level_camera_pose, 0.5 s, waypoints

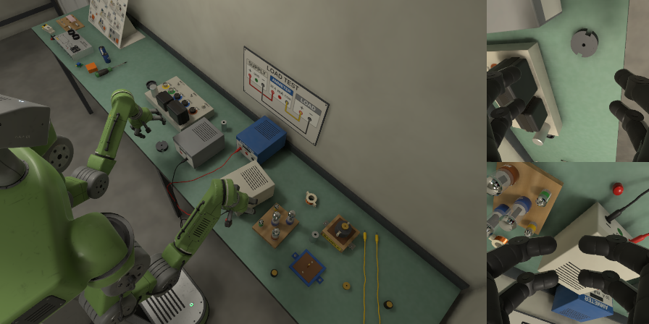R 1 1050 503, 24 93 26, -95 18 25, 18, tips 19 -17 131, 18 17 130, -18 17 131, -18 -17 131. L -401 1050 888, 12 93 33, -83 28 -49, 90, tips 18 53 147, 18 -53 147, -18 -53 146, -18 54 146. Base. Camera 1245, 0 83 56, 100 0 0
R500762376524593526405518525018t500500500i500500500m500500500r500500500 L400763472512593533417528451090t500500500i500500500m500500500r500500500 B500500500

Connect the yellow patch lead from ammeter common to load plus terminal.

R500763376524593526405518525018 L400762472512593534417528451091m500499500 B575386500
